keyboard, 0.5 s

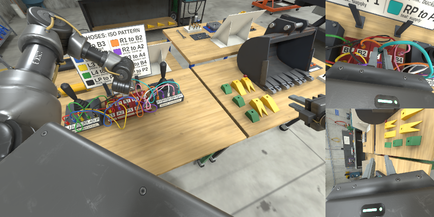R 522 388 327, 4 44 90, 42 81 -41, 27. L -228 544 544, -23 76 60, 94 1 35, 13. Base. Head 25 53. Camera 694, 0 80 60, 100 0 0

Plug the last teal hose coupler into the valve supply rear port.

L> a10 f42 w14 i1 x13
